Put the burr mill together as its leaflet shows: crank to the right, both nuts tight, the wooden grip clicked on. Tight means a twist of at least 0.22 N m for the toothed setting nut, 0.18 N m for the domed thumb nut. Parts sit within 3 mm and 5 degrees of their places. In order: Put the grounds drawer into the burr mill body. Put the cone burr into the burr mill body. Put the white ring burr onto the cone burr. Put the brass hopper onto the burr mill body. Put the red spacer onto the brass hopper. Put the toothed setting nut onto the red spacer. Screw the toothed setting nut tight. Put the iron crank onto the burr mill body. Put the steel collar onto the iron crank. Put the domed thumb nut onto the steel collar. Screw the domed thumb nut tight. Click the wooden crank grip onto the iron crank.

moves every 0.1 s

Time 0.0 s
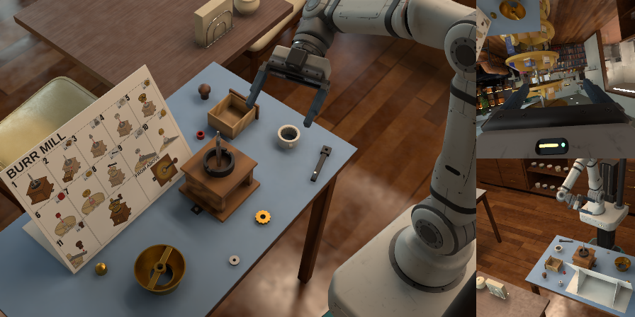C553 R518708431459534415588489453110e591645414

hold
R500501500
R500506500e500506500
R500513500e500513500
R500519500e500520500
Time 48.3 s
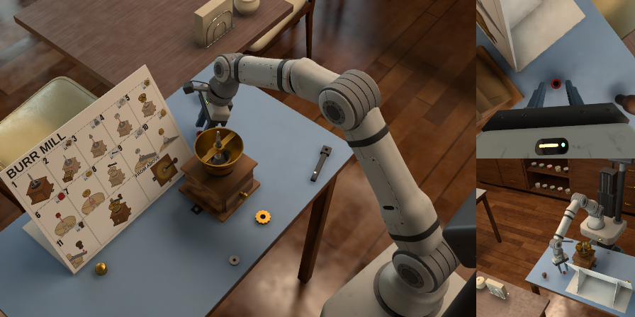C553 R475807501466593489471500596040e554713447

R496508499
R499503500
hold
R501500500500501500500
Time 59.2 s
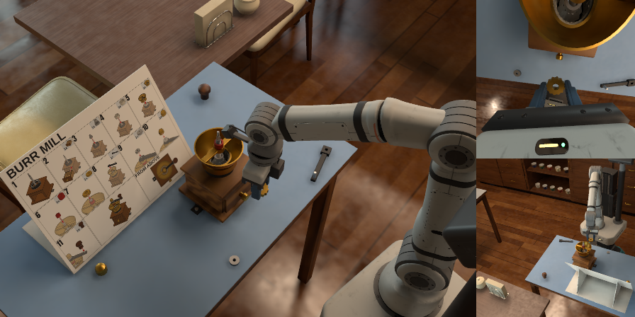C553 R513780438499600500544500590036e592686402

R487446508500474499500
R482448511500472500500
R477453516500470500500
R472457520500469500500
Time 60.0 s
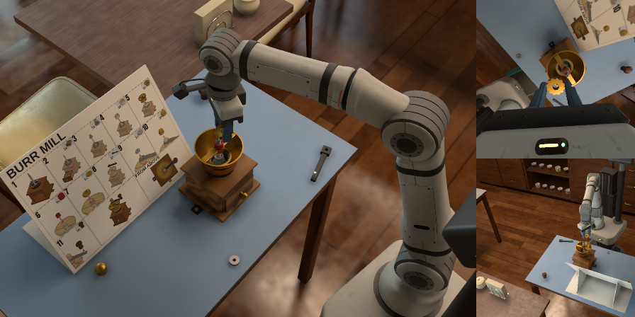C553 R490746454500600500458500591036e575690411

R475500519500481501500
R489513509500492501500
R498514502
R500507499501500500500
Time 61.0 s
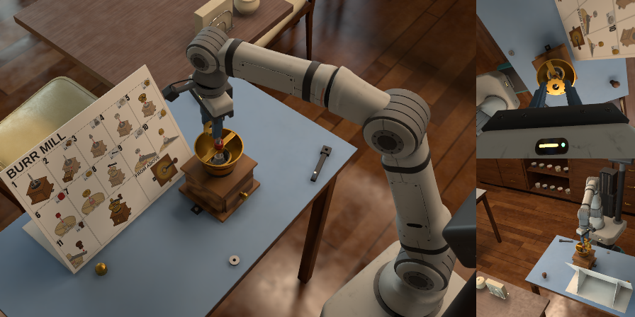C553 R485750457500600500448500585036e568693415

R509507505
R510513505
R506517504
R503518501
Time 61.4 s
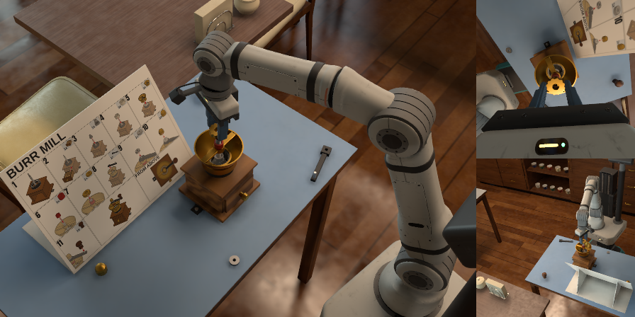C553 R488755459500600500448500585036e570692415

R501516501
R501514500
R500512500
R500507500
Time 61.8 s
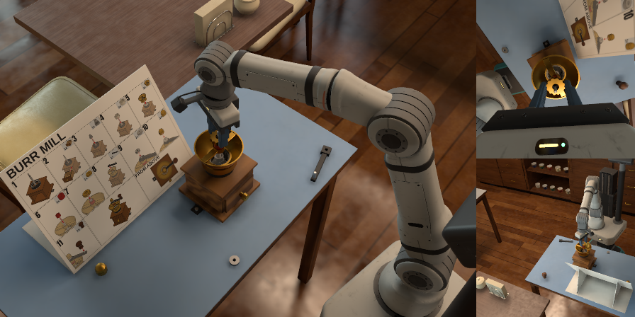C553 R488761459500600500448500585036e570693415

hold
hold
R500501500500513500500
R500501500500528500500
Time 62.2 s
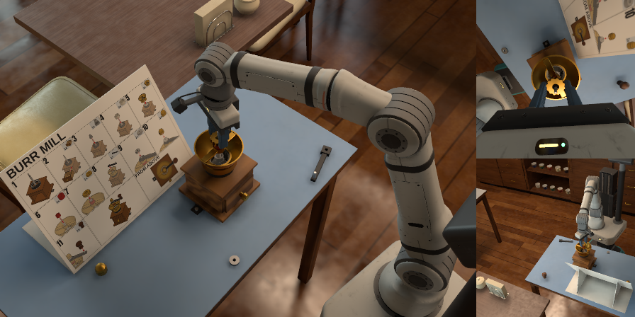C553 R489761459500600500452500588036e570693415

R500501500500542500500
R500501500500550500500
R500501500500555500500
R500501500500556501500
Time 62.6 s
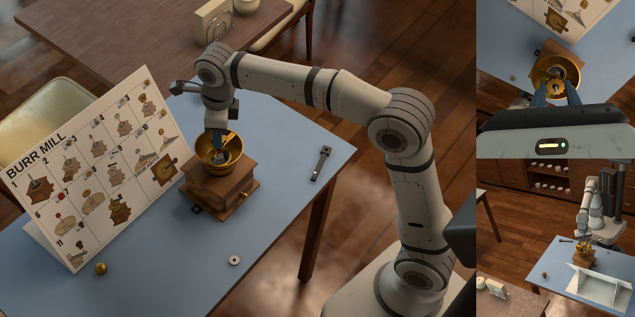C553 R489761459500600500515500599036e570693415

R500501500500555501500
R500501500499555500500
R500501500499555500500
R500501500499556500500
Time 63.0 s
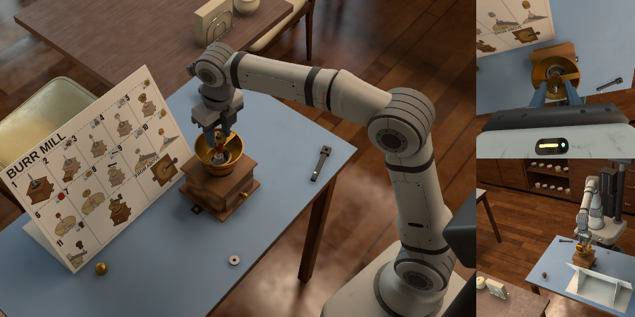C553 R489761459500600500579500561036e570693415

R500500500500555500500
R500500500500555500500
R500500500500555501500
R500500500500555501500
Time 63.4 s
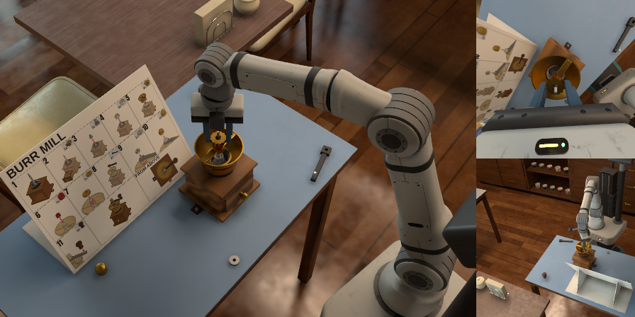C553 R489761459500600501599500489036e570693415

R500500500500555500500
R500500500500555501500
R500500500500555501500
R500500500500555500500
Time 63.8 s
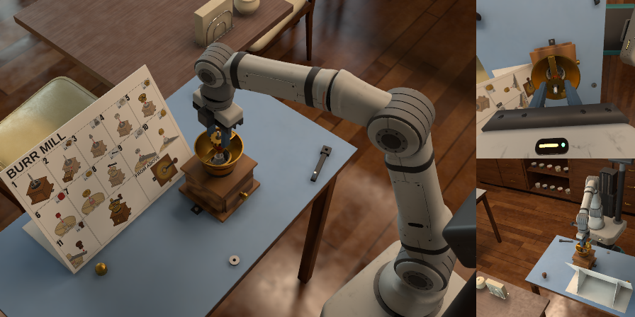C553 R489761459500600500564500423036e570693415

R500500500500554500500
R500500500500553500500
R500500500500547501500
R500500500500539501510
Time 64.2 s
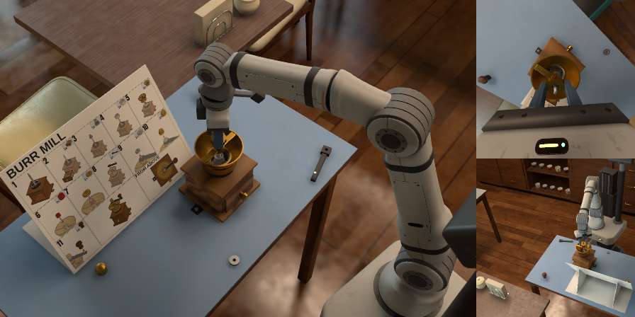C553 R489761459500600500498500400036e570693415

R500500500500523500509
hold
R500500500500501500500
hold
hold
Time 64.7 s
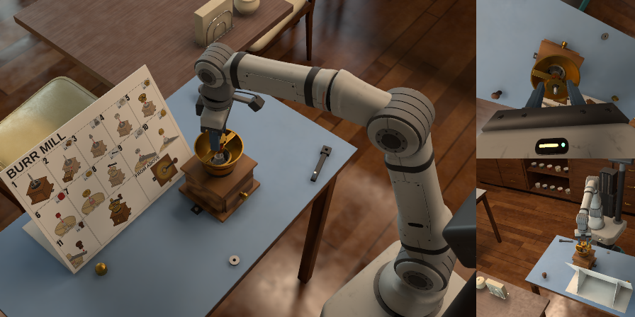C553 R489762459500600500477500403045e570693415

R500499500500486500500
R500499500500470500500
R500500500500456500500
R500500500500449500500
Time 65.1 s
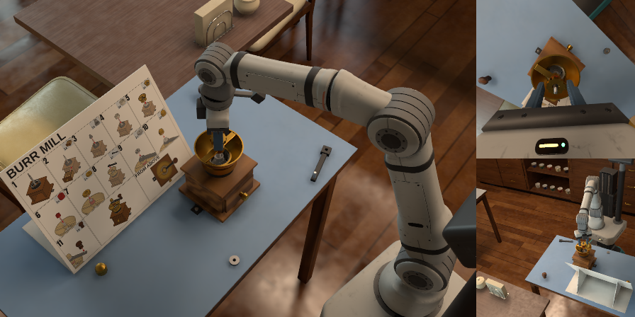C553 R489761459500600500512500401045e570693415

R500500500500445500500
R500500500500443500500
R500500500500443500500
R500500500500443500500
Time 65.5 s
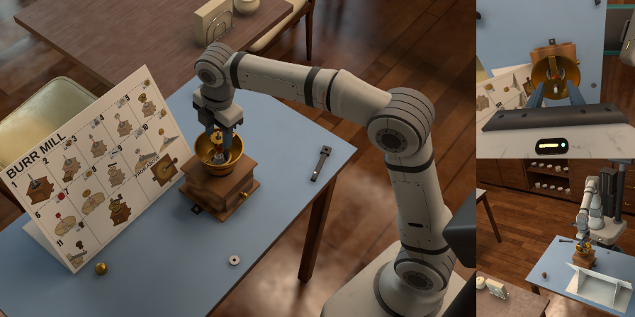C553 R488761459500600500578500438045e570693415

R500500500500444500500
R500500500500444500500
R500500500500444500500
R500499500500443500500
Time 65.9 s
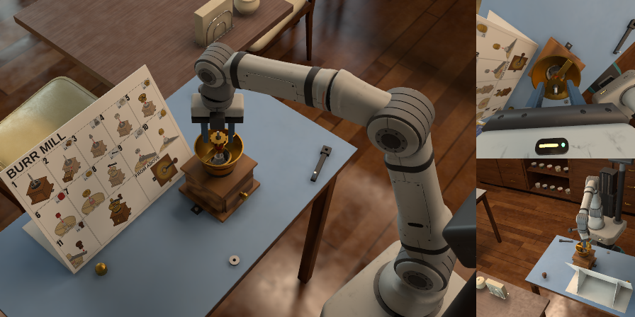C553 R488762459500600500599500511045e570693415

R500499500500443500500
R500500500500443500500
R500500500501444500500
R500500500501444500500
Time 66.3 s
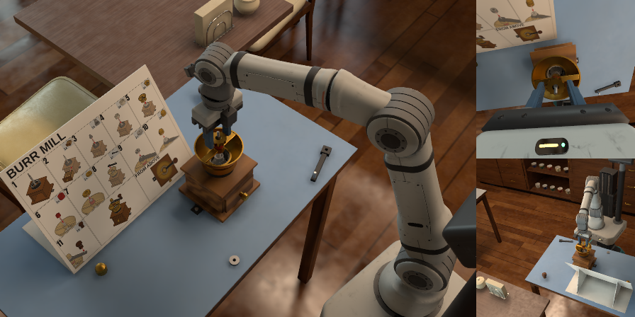C553 R488761459500600500562500579045e570693415

R500500499500444500500
R500500500500443500500
R500500500500443500500
R501499500500444500500
